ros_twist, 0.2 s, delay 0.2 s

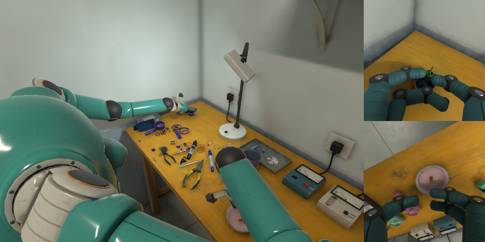R 423 -252 113, 26 -1 -97, 36 93 8, 16, tips 0 -17 129, 12 16 131, -12 17 131. L 746 445 28, 81 22 -55, 39 -90 20, 0, tips 0 19 129, 12 -6 129, -12 21 97. Camera 81 -499 690, 45 71 -54, 83 -56 -5

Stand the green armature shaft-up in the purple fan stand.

right_twist: {linear: {x: 0.000, y: 0.000, z: 0.000}, angular: {x: 0.00, y: 0.00, z: 0.00}}
right_gripper: {position: 0.016}
right_thumb: {thumb_x: 0.000, thumb_y: 0.000, thumb_z: 0.000}
right_index: {index_x: 0.000, index_y: 0.000, index_z: 0.000}
right_middle: {middle_x: 0.000, middle_y: 0.000, middle_z: 0.000}
left_twist: {linear: {x: 0.003, y: -0.001, z: -0.003}, angular: {x: 0.00, y: 0.00, z: 0.00}}
left_gripper: {position: 0.000}
left_thumb: {thumb_x: 0.000, thumb_y: 0.000, thumb_z: 0.000}
left_index: {index_x: 0.000, index_y: 0.000, index_z: 0.000}
left_middle: {middle_x: 0.000, middle_y: 0.000, middle_z: 0.000}
